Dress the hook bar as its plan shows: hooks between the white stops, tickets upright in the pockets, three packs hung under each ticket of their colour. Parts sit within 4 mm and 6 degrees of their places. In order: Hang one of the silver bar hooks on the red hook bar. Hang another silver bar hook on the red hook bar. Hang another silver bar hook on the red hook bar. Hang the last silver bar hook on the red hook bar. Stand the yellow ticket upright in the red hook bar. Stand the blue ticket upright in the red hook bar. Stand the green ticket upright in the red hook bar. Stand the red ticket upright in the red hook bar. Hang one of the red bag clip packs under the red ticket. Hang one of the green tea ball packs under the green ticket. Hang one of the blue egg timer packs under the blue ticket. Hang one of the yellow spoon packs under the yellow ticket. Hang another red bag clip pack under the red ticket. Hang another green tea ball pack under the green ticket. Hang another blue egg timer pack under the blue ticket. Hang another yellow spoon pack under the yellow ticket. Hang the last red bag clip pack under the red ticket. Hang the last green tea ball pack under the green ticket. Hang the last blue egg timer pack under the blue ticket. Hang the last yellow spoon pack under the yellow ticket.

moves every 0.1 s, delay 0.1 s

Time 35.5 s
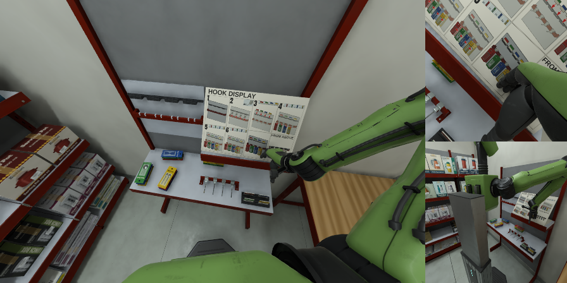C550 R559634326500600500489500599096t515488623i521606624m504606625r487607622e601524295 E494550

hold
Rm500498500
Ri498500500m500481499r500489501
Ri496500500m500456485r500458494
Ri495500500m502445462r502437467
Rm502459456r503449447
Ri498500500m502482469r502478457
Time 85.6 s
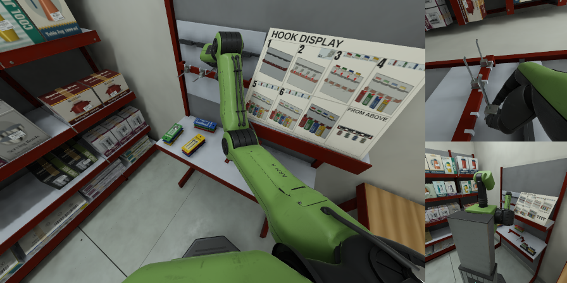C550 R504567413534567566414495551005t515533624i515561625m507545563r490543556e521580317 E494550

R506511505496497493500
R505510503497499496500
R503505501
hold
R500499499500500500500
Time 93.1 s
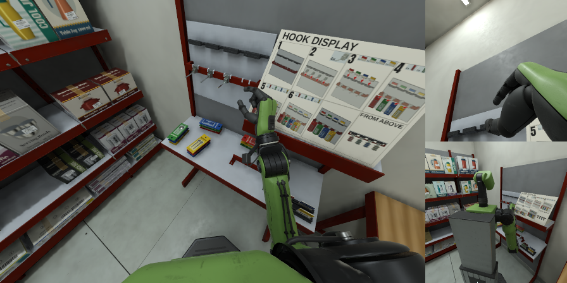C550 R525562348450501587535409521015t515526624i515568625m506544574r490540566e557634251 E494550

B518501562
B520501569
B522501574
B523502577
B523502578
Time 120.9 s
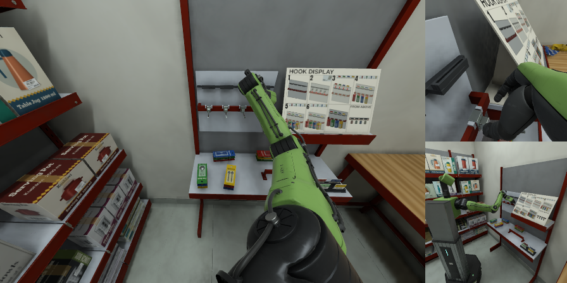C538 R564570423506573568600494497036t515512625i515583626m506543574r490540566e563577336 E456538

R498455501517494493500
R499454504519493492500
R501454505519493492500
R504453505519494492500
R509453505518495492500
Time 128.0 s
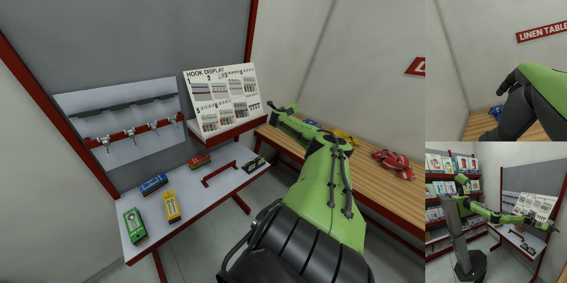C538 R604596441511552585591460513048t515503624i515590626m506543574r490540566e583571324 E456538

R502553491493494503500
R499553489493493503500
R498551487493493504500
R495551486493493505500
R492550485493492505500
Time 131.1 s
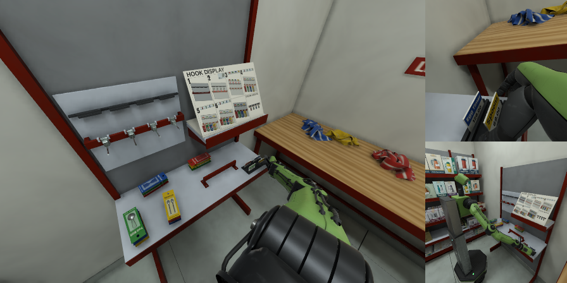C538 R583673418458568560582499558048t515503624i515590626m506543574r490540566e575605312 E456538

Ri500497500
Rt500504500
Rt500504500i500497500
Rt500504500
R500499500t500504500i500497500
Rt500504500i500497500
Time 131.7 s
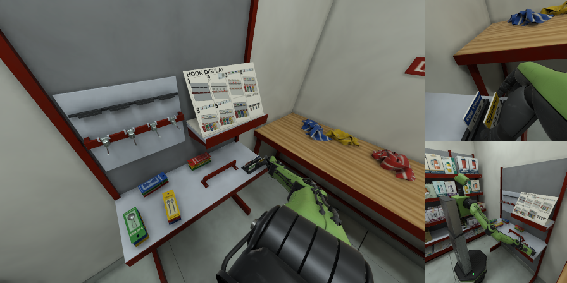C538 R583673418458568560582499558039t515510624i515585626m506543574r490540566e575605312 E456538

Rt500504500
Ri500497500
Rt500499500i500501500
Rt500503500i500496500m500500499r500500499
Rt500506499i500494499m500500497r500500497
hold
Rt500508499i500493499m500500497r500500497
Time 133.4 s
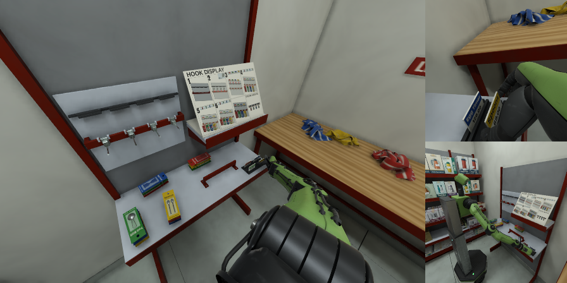C538 R583673418458568560582499558040t515510624i515586625m506543569r490540561e576605312 E456538

Rm500500504r500500503
Rr500500504
Rm500500502
hold
Rm500500501
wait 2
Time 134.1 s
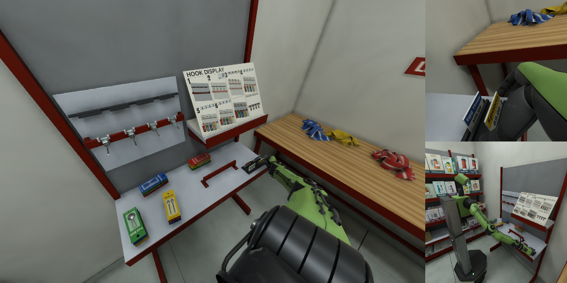C538 R583673418458568560582499558049t515503624i515591625m506543574r490540566e576605311 E456538

hold
R501500499500501500500t500505500i500496500
Rt500506500i500495500
Ri500495500
Rt500505500i500495500
Rt500505500i500495500
Ri500495500
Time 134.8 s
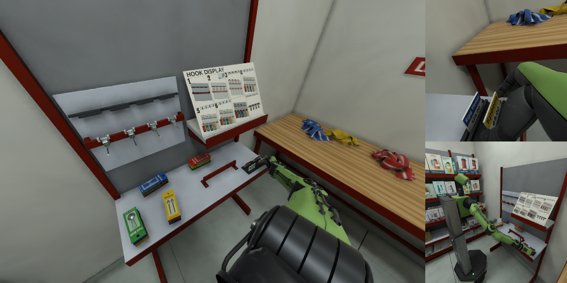C538 R583673418459568560582500557038t515510624i515584625m506543574r490540566e576605311 E456538

Rt500503500i500495500
Rt500502500i500497500
Rt501506500i501493500m500500497r500501498
Rr500500497
Rt500508499i500493499m500500497r500500497
Ri500493499m500500497r500500497
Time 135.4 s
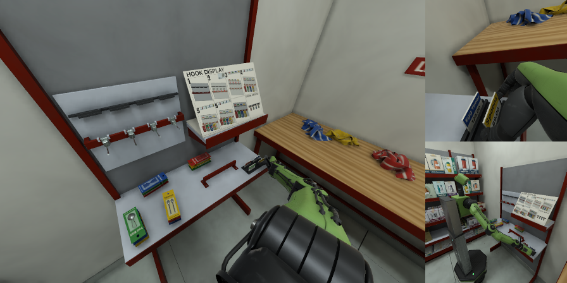C538 R583673418458568560582500557036t515511624i515581626m506543571r490540563e576605311 E456538

Rm500500497r500500497
Rm500500497
Rm500500497r500501497
R500499500
R500495500m500501498r500501498
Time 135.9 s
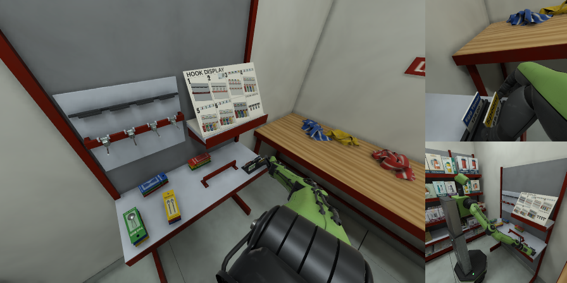C538 R583673418458568560582500557035t515512624i515581625m506544566r490541559e576605311 E456538

R500490500
R501486500
R501482499
R501478498499502496500
R501477496498503492500
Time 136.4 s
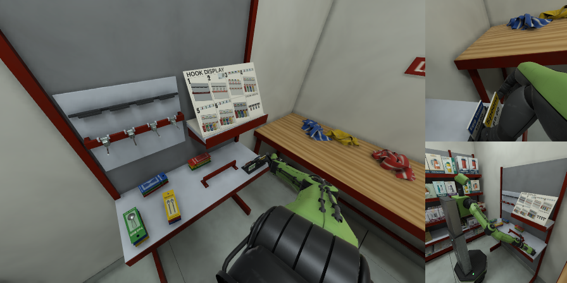C538 R584665418461569561583498556036t515512624i515581625m506545565r490542558e583597310 E456538

R499481491497505488500
R497487486496506485500
R493493479495506483500
R489497474494505483500
R484500469493504484500
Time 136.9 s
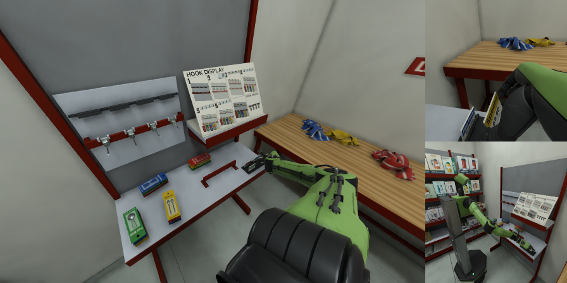C538 R582659409487581558585478549036t515512624i515581625m506545565r490542558e589587310 E456538

R481500467493504485500
R478500464492504486500
R476499461491503487500
R476497459491502488500
R476495458490501490500
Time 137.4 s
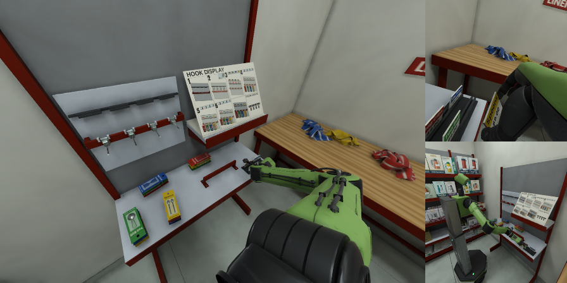C538 R572658389512588546580464548036t515512624i515581625m506545565r490542558e591589308 E456538

R477494459490501491500
R478492461490501492500
R481492465491501493500
R485492471493501495500
R489494479494500497500
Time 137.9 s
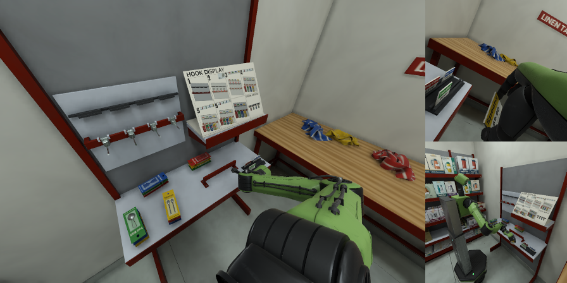C538 R563654369525591532576461552036t515512624i515581625m506545565r490542558e591593304 E456538

R493496486496500498500
R496498493
hold
R500500499
hold
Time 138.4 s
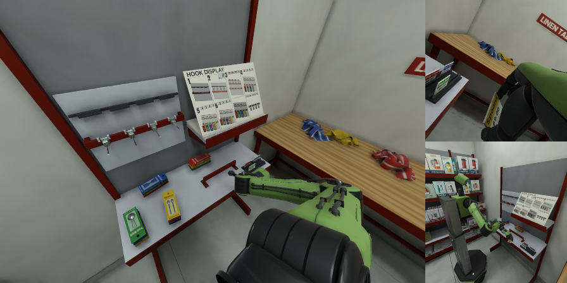C538 R561652365527592529575461554036t515512624i515581625m506545565r490542558e590594304 E456538

hold
R500496500e499497500
R500488500e499490500
R500480500e499482500
R500474500e500477501
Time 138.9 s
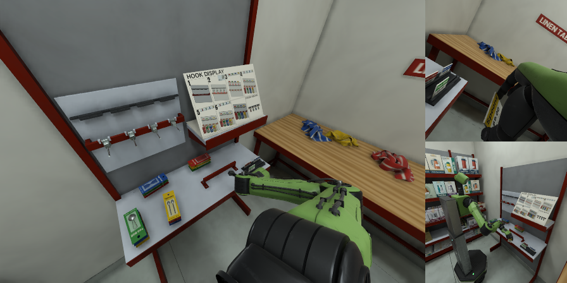C538 R561652364527592529575461554036t515512624i515581625m506545565r490542558e590594303 E456538

R500470500e500475502
R501473500e500476502
R501475500e500477501
R501476500e500477500
R500476500e500478500
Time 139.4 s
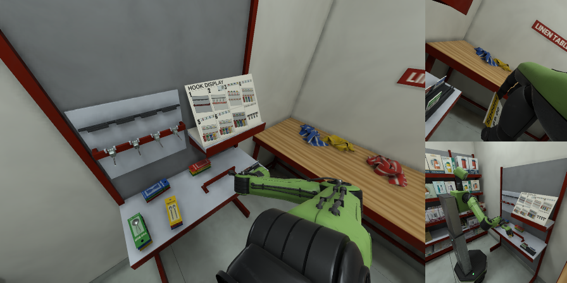C538 R561651365528591529575460553036t515512624i515581625m506545565r490542558e590595304 E456538

R501479500e500479499
R501485500e500482498
R501493499499500500500
R500498499
hold
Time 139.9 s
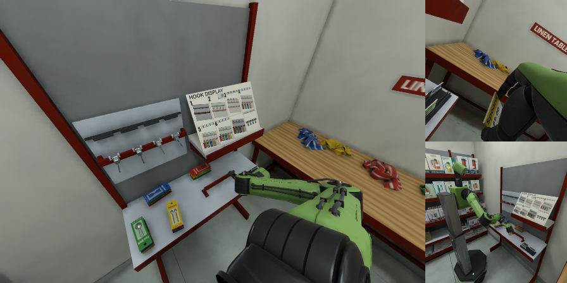C538 R561653364527592528575461554036t515512624i515581625m506545565r490542558e590594304 E456538

hold
hold
hold
B498500506
B494500516
B490500529
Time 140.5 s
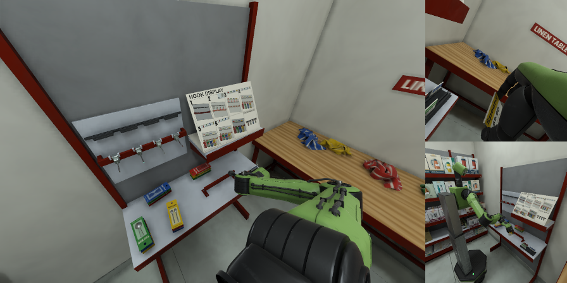C538 R561652364527592528575461554036t515512624i515581625m506545565r490542558e590594304 E456538

B486499541
R499499500 B482499552
B479499561
B476499568
B474498574
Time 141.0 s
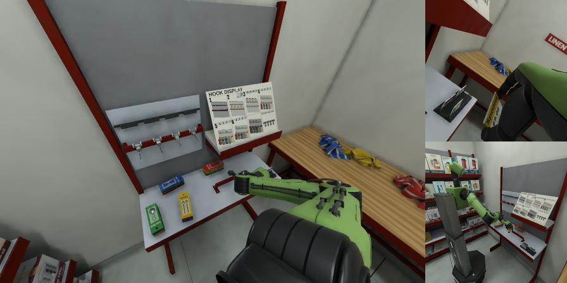C538 R561652365527592528575461554036t515512624i515581625m506545565r490542558e589595305 E456538

B473498578
B473498578
R499500500 B473498576
B474498574
B476498569
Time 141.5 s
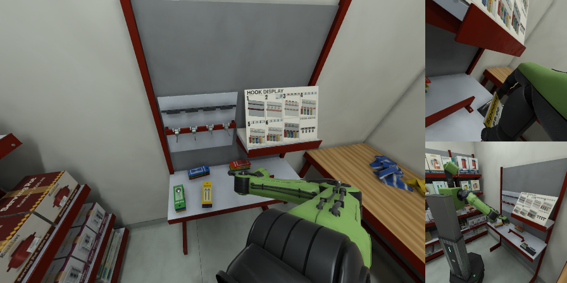C538 R561652365527592528575461554036t515512624i515581625m506545565r490542558e589595305 E456538

B479498561
B482499552
B485499541
R500500500 B489499531
B494499519
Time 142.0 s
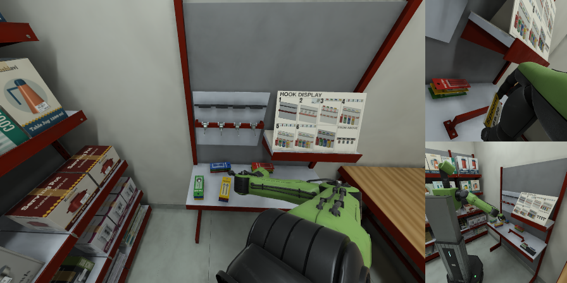C538 R560652365527592528575461554036t515512624i515581625m506545565r490542558e590595304 E456538

R500500500
R500501500
hold
hold
hold
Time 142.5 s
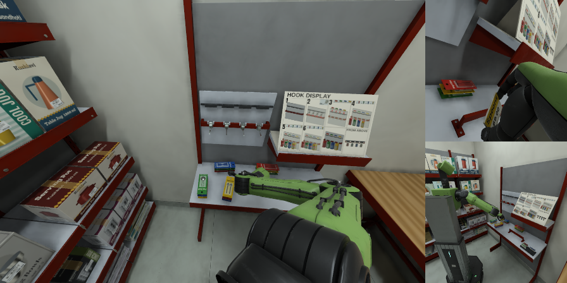C538 R561652364527592528575461554036t515512624i515581625m506545565r490542558e590595303 E456538

R498496503501500500500
R495492508502500500500
R492485515504500501500
R489478522506499501500
R487471527507499501500
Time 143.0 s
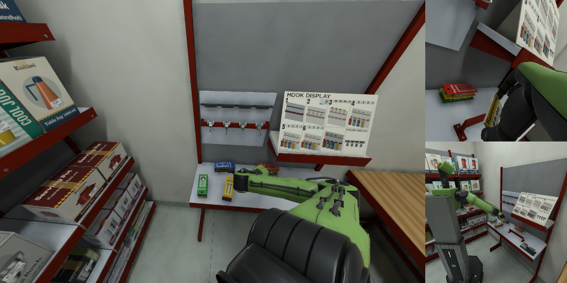C538 R558648369527591532575460552036t515512624i515581625m506545565r490542558e588594307 E456538

R486466530508500502500
R487462532510501503500
R488459532510501503500
R491458530510502503500
R493457529511502503500
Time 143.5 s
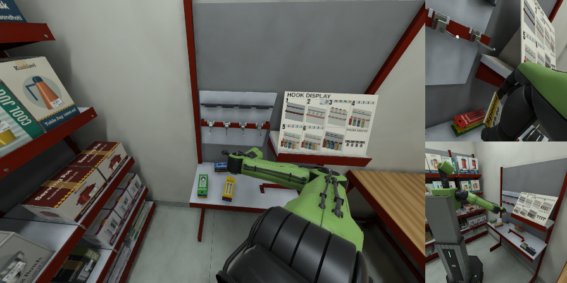C538 R551628386523586546577455545036t515512624i515581625m506545565r490542558e583590316 E456538

R495456528511503504500
R497456526510503504500
R499458524510504504500
R501459522510504505500
R503460521510504506500
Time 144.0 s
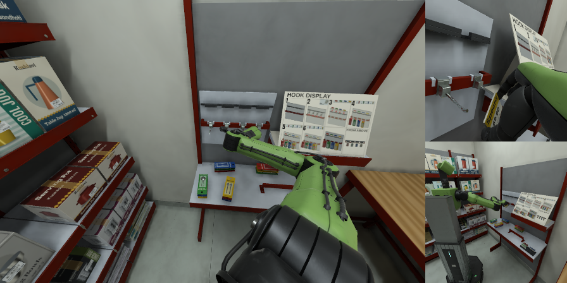C538 R549603402520577561584455530036t515512624i515581625m506545565r490542558e579585323 E456538

R505460521509504506500
R508459521510505507500
R510457521510506508500
R513457520510506510500
R516458520511507511500
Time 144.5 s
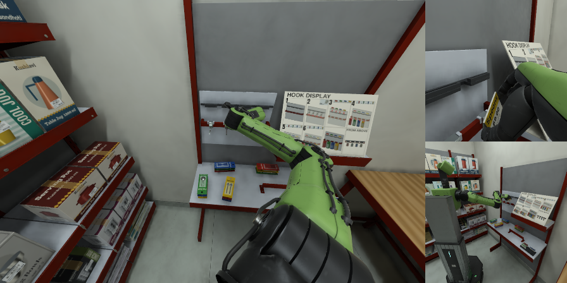C538 R553583413516569570591463516036t515512624i515581625m506545565r490542558e574580328 E456538

R520461520511507512500
R522465520510507513500
R523474520508507514500
R523484520507507515500
R518498517504506513500
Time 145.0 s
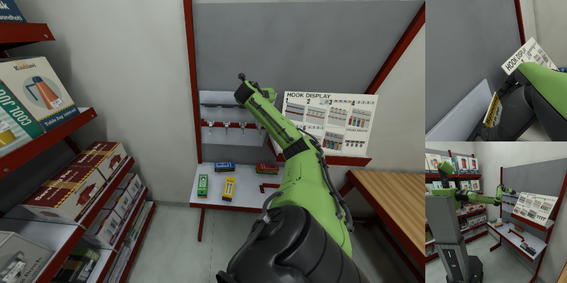C538 R564565424510560579599485499036t515512624i515581625m506545565r490542558e569576333 E456538

R512509514501504510500
R506514509499503506500
R503512505498502504500
R501507502
hold
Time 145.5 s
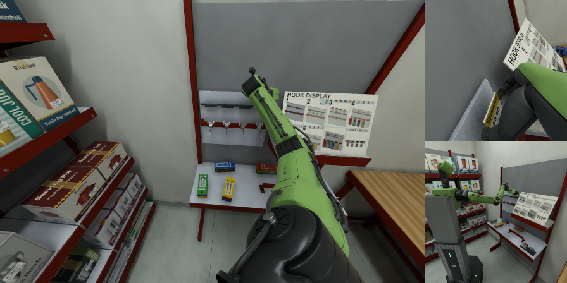C538 R568569430506562578600500492036t515512624i515581625m506545565r490542558e565577335 E456538

hold
hold
hold
R500501500
R500503500
R500505500
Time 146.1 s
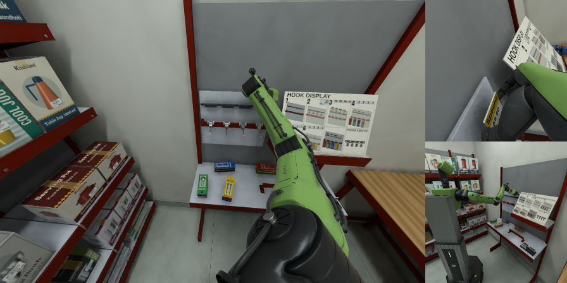C538 R569570430507562578600500492036t515512624i515581625m506545565r490542558e565577335 E456538

R499505499501500499500
R499504499
R500504500500500500500
R500503500
R499503500500500500500
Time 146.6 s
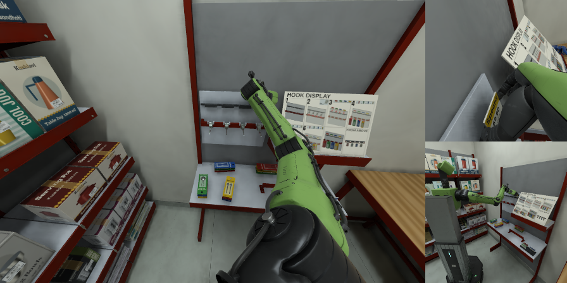C538 R568573430507561579600499491036t515512624i515581625m506545565r490542558e565578334 E456538

R499502499
R500502499
R500502500
hold
hold
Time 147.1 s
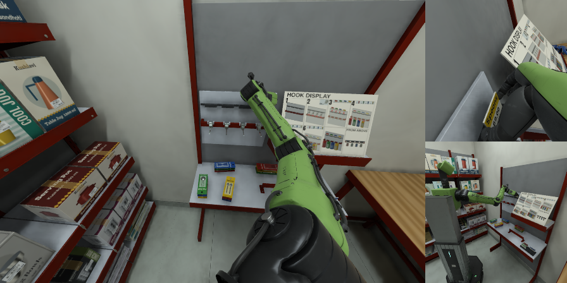C538 R568574430508561579600499491036t515512624i515581625m506545565r490542558e566578334 E456538

R500500499
hold
hold
R500501500501500499500t499506500m500500499r500501499
R500502500502500499500t499505500i501495500r500501500
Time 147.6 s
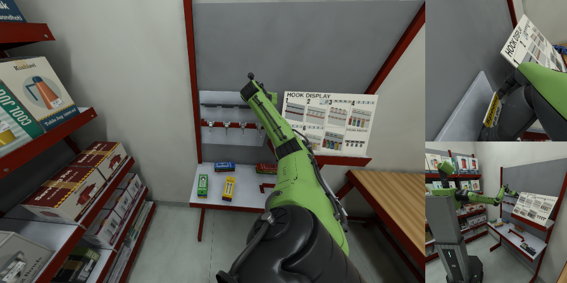C538 R568574430508560579600498491036t514512624i515581625m506545565r490542557e566578334 E456538

Rt500504500i501496500m500500501r500500501
R500502500t500504500m500499502r500499502
Ri500497500m500499503r500499503
Rt500503500m500500503
Rr500500502
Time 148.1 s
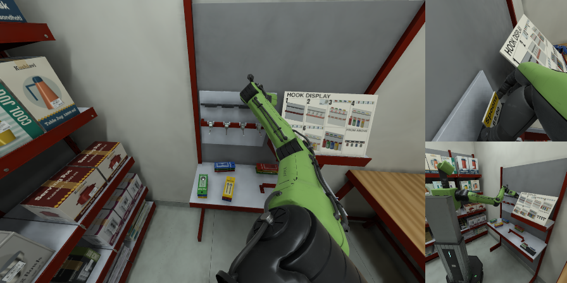C538 R569575431508560580600498491036t515512624i515581625m506544568r490541560e567579333 E456538

Ri500497500m500500502
Rr500499502
R499501500m500500502
Rt499502500i500498500m500500501r500500501
R500501500t500501500i500499500m500500499r500501499
Rt500499500i500501500m500500499
Rt500498500i500502500
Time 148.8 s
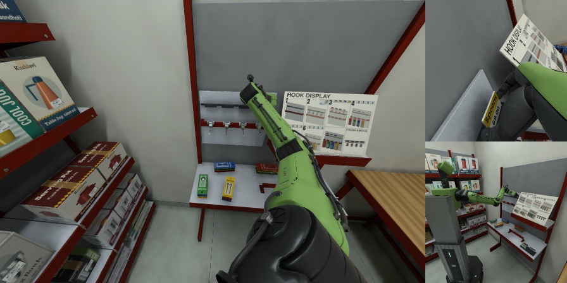C538 R568575430508560580600498491037t515511624i515582625m506544570r490541562e567579333 E456538

Rt500496500i500504500
hold
Rm500500502r500499501
Rm500500503r500499503
Rm500500504r500499504
